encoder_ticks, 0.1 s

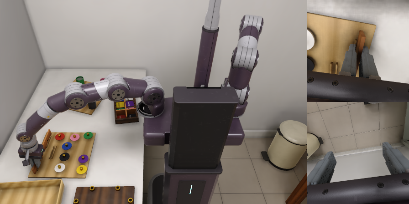R joints 19 8 43 116 0 13 -19, 308 -274 113, 0 0 -100, 0 100 0, 94. L joints 107 70 10 49 2 46 -109, -104 731 45, 0 9 -100, 1 100 9, 12. Torso joints 717. Base. Camera -809 193 1072, 74 -1 -67, -1 -100 1
2265,2136,2538,3365,2050,2201,1829,94,3269,2843,2160,2602,2070,2576,805,12,717,0,0,2048

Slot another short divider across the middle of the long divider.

2265,2136,2538,3365,2050,2201,1829,94,3269,2843,2160,2602,2070,2577,805,0,717,0,0,2048
